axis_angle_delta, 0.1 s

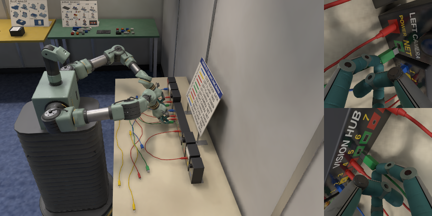R 644 31 48, 54 1 -84, -84 -3 -54, 12, tips 0 28 101, 7 1 144, -7 1 144. L 643 215 46, 55 -5 -84, 83 15 53, 12, tips 0 -28 102, 6 -1 143, -7 -2 143. Base. Camera 403 -1233 1127, 12 79 -60, 99 -13 4

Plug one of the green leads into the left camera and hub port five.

right position: 0.2 0.0 0.0; gripper: 0.0; thumb: 0.0 0.0 0.1; index: -0.9 -0.2 -0.5; middle: 0.9 -0.2 -0.5
left position: 0.2 0.1 -0.4; gripper: 0.8; thumb: 0.0 0.0 0.0; index: -1.2 0.2 -0.6; middle: 1.0 0.1 -0.5
base: 0.0 0.0 0.0
